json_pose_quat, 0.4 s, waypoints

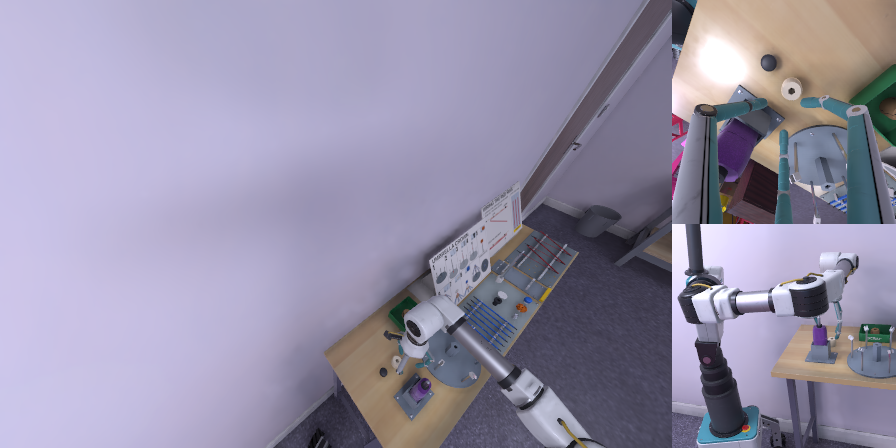R 533 -31 72, -3 -8 -100, 98 -18 -2, 58, tips 0 -35 199, 31 18 199, -31 18 199. Base. Camera 196 40 968, 61 40 -68, 55 -84 0
{"arm": {"position": [0.533, -0.031, 0.072], "rotation": [0.019, 0.769, 0.638, -0.038], "gripper": 0.058, "thumb": [0.000, -0.035, 0.199], "index": [0.031, 0.018, 0.199], "middle": [-0.031, 0.018, 0.199]}, "base": [0.000, 0.000, 0.000]}

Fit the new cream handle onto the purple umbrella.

{"arm": {"position": [0.535, -0.002, 0.072], "rotation": [-0.001, 0.634, 0.773, -0.002]}}
